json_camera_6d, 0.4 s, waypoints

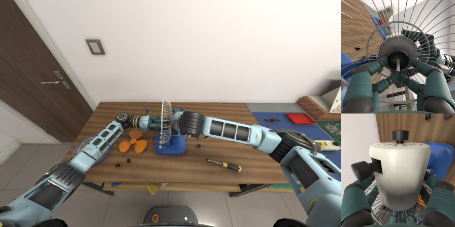R 35 37 573, -14 3 99, -2 100 -3, 81, tips 19 -46 131, 19 51 131, -19 51 131, -19 -47 131. L -20 57 573, 99 9 -4, 0 -36 -93, 33, tips 19 24 130, 19 -25 131, -19 -5 124, -19 6 125. Base. Head 0 47. Camera 681, 0 -68 -73
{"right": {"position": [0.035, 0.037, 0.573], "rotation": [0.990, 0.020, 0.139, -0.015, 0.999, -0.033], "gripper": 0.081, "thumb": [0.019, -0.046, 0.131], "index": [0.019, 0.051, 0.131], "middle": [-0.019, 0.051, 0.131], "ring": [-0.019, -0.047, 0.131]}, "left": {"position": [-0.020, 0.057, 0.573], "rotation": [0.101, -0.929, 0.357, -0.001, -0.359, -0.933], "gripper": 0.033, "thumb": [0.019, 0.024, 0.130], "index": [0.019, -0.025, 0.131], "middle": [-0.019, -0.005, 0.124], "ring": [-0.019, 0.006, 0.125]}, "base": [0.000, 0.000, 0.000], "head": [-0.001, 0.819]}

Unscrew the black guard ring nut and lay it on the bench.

{"right": {"position": [0.036, 0.036, 0.571], "rotation": [0.991, 0.015, 0.136, -0.010, 0.999, -0.034], "gripper": 0.066, "thumb": [0.019, -0.008, 0.124], "index": [0.018, -0.010, 0.113], "middle": [-0.020, -0.011, 0.113], "ring": [-0.020, 0.011, 0.112]}, "left": {"position": [-0.021, 0.042, 0.562], "rotation": [0.098, -0.108, 0.989, 0.011, -0.994, -0.109], "gripper": 0.018, "thumb": [0.019, 0.002, 0.121], "index": [0.019, 0.010, 0.114], "middle": [-0.019, 0.006, 0.118], "ring": [-0.019, -0.006, 0.118]}, "base": [0.000, 0.000, 0.000], "head": [-0.002, 0.819]}
